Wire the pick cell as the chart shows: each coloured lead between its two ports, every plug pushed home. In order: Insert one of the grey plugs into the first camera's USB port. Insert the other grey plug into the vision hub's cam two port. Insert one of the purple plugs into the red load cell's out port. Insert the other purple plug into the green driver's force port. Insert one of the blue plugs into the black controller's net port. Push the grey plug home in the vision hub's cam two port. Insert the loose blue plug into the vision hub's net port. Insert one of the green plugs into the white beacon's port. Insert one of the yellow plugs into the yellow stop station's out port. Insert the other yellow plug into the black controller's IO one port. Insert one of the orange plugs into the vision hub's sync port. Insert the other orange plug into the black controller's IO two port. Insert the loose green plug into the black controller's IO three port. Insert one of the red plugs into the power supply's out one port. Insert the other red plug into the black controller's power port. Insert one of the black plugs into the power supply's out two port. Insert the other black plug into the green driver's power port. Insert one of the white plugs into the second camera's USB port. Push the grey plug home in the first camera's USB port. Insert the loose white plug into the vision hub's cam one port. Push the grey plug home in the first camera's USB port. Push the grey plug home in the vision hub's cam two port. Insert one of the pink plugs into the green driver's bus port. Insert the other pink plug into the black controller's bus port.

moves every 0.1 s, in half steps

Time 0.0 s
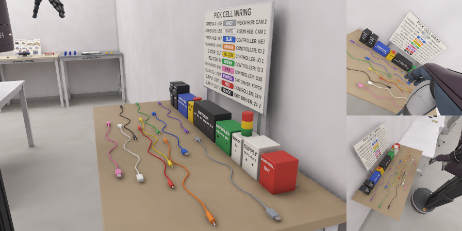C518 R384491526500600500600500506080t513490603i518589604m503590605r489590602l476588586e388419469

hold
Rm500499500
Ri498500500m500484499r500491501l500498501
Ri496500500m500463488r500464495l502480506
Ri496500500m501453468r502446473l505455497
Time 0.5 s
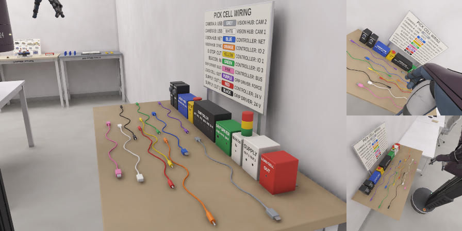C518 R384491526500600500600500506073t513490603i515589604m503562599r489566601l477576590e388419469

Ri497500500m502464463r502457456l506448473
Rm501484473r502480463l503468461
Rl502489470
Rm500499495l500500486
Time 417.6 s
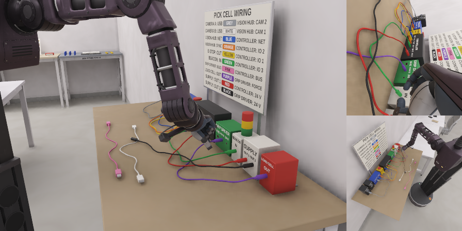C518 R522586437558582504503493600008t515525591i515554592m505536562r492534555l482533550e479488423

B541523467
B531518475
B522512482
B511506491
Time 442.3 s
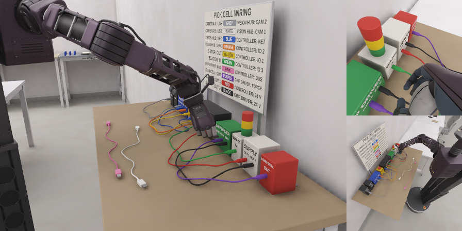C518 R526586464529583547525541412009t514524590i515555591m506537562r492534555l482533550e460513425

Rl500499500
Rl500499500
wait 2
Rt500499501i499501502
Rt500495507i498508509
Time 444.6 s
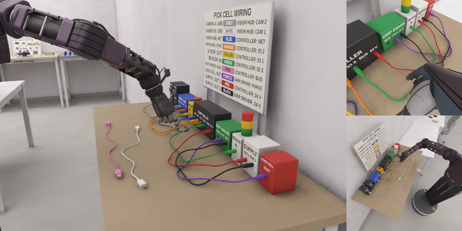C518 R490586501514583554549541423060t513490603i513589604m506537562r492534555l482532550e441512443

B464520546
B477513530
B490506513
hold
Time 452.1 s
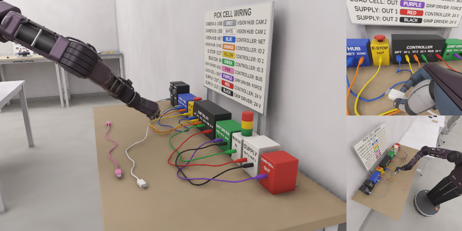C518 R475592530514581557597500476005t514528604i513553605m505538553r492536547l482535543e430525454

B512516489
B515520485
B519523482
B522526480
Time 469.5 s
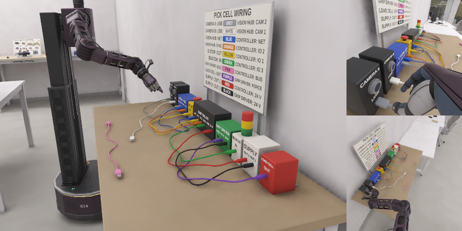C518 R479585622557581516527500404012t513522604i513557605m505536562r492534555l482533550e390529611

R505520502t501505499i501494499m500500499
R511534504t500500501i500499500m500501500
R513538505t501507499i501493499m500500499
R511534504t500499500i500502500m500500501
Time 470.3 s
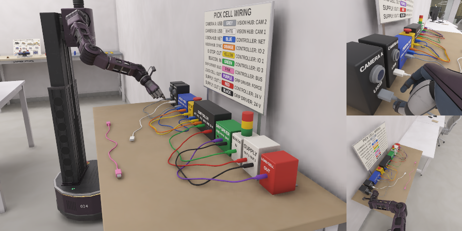C518 R483595623557581516528500404010t513524604i513555605m505536563r492534555l482533550e393535617

R509512505
hold
R502502504
hold
Rt500504500i500497500
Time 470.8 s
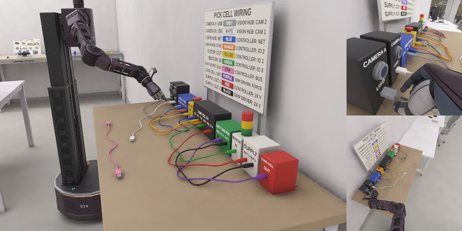C518 R484597623557581516527500404010t513523604i513555605m505536563r492534555l482533550e394537618

hold
hold
Rt500503500i500497500
Rt500503500i500497500
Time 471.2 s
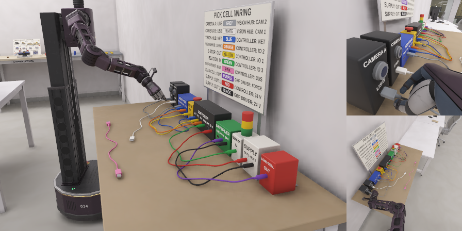C518 R484597623557581516527500404004t513527604i513552605m505536563r492534555l482533550e394537618

Ri500497500
hold
Rt501513495i502487495m500500498r500500499l500500499
Rt500505499i501495499m500500499r499500500l501500500
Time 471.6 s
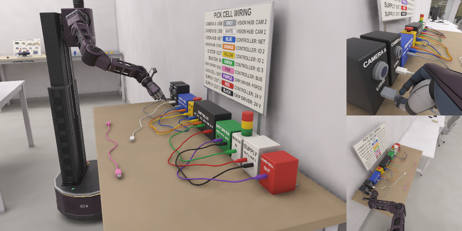C518 R484597623557581516527500404000t513532603i514547604m505536562r492534555l482533549e394537618

Rt502515494i503486494m500500498r500500498l500500499
Rt503525487i505476487m500500497r500500497l500500498
Rt503525487l501500498
R502500504t502519491i502482491m500500497r500500498l501501498
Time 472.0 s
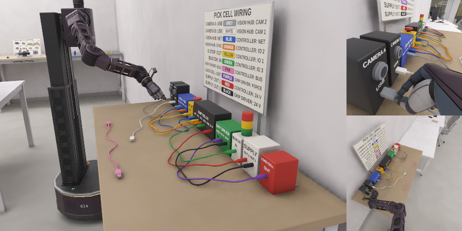C518 R484597623557581516527500404000t513535603i515543603m505536559r492534552l482533548e394537618

R505500506t502515494i502488494m500500497r500500498l501501498
R506500508t502506498i501496498r500500498
R509500509t503500501i500500501m500500497r500500498l500500498
R509502509r500501498l500500498
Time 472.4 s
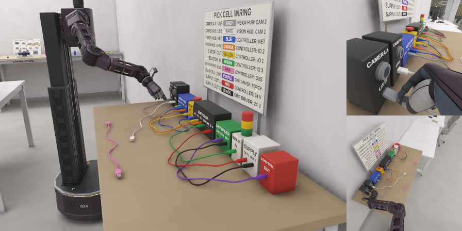C518 R485597624557581516527500404000t510535603i515542603m505537556r492534550l483534545e395537619

R512502508t502495502i498506503m500500503r500500503l500499502
R511504506i499507502
R514504507i499508502
R513504505i499509502m500500502l500500501
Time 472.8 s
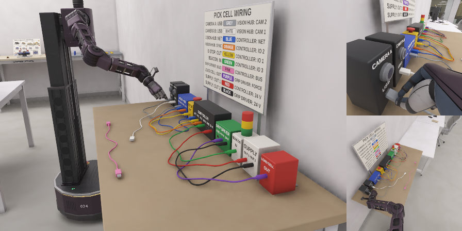C518 R487597625557581516527500404000t512531604i514544604m505537559r492534553l482533547e396538620

Rt501499500m500500502r500500502l500500501
Ri498509502m500500502l500500501
R503506503m500500502l500500501
Ri498509502m500500502r499500501l500500502
Ri498509503
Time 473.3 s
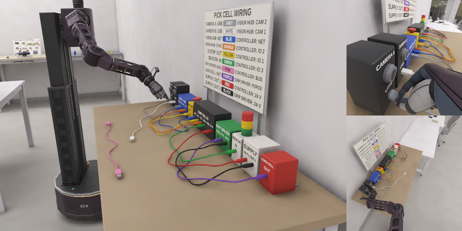C518 R487596625557581516527500404000t513530604i514547604m505536562r492534555l482533549e396538620

R500508500i498509503r500500501
R497508499t500493500i498517502
Rt500492500i498520501
Ri498520500
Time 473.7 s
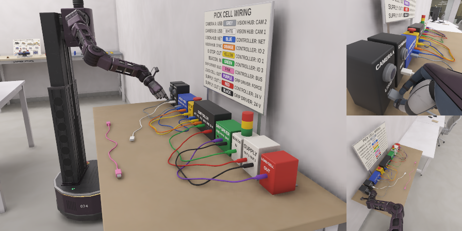C518 R487596625557581516527500404008t513525604i513555606m505537562r492534555l482533550e396538620

R502506499i498515499
Ri500497499
Ri501491500
Ri501490500
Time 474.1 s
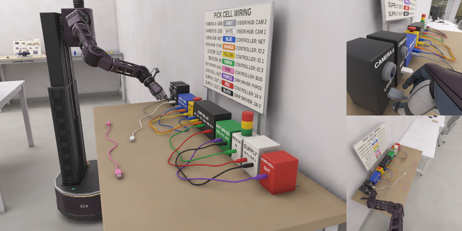C518 R487597625557581516527500404015t513522604i512563606m505536562r492534556l482533550e396538620

Ri501494500
R498496501
R490486498i500498500e495484485
R483472497
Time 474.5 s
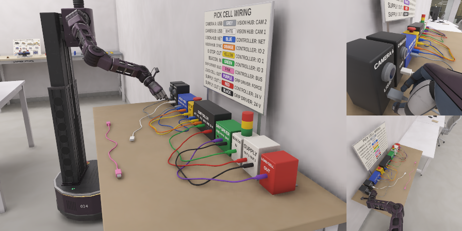C518 R487597624557581516527500404012t513522604i513557606m505536562r492534556l482533550e396537620

R473458493
R468450492
R470452492
R478464495
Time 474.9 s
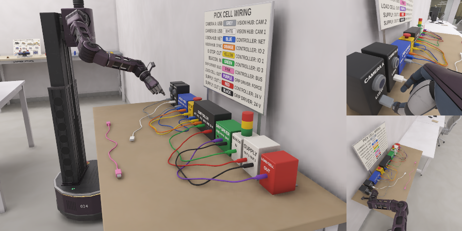C518 R481588623557581516527500404012t513522604i513557606m505536562r492534556l482533550e392531613

R488480497
hold
hold
hold
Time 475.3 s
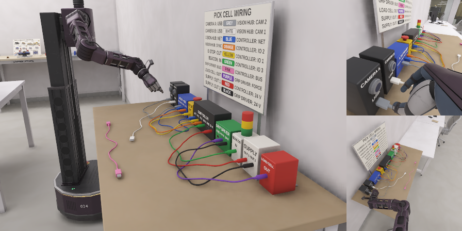C518 R480586622557581516527500404012t513522604i513557606m505536562r492534556l482533550e390530611

R506508504
R511520506500498500500
R519532509
R522536510
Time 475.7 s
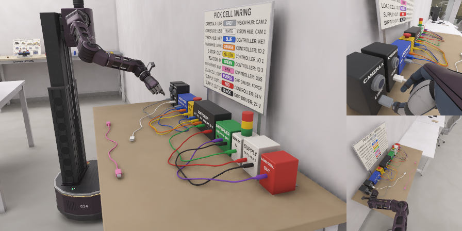C518 R483590623557581517528500404012t513522604i513557606m505536562r492534556l482533550e392532613

R521532508499500503500
R516526506
R511518506500500500500
R509516505
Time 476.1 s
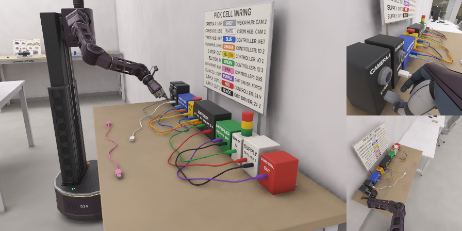C518 R486595624556581517528500404012t513522604i513557606m505536562r492534556l482533550e395536618

R509514505
R509512505
R506506504
R502502504
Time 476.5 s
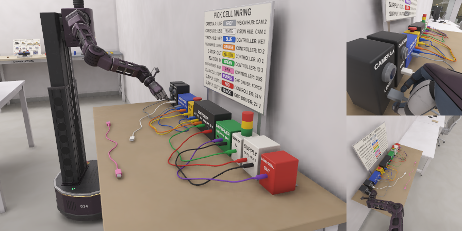C518 R487597624556581517528500404012t513522604i513557606m505536562r492534556l482533550e396537620

hold
Rt500504500i501494500
hold
Rt500504500i501493500
Rt500504500i500499499
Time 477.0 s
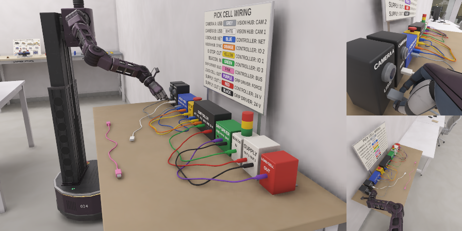C518 R487597624556581517528500404007t513525605i513552606m505536562r492534556l482533550e396537620

Rt500506498i501491497
Rt502520492i504478490m500500498r500500498l500500498
Rt504532484i507467482m500500497l501500498
Rt505535481i508465479r500500497
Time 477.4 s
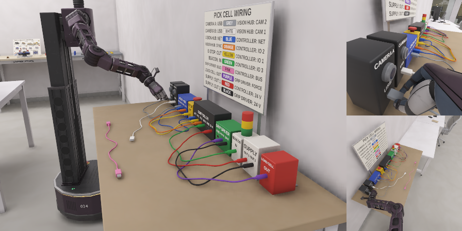C518 R487597624556581517528500404004t513527604i513550605m505537560r492534554l482533548e396537620

Rm500500497l501500498
R502498504500502500500t504534481r500500498
R502500505503506501500m500500497r500500498l500500498
R506500508503508501500t504533482r500500498l500500498
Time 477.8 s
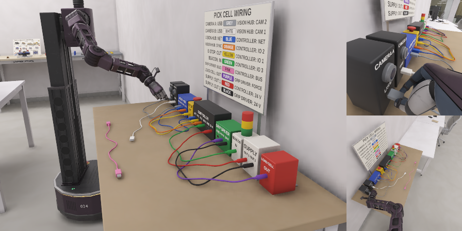C518 R488597624556581516526501403003t512528604i513551605m506537557r492533551l483533546e397538621

R509500509503508501500
R509500511503508501500i508465478m500500498r500500498l500500498
R511500510504508500500
R514500511
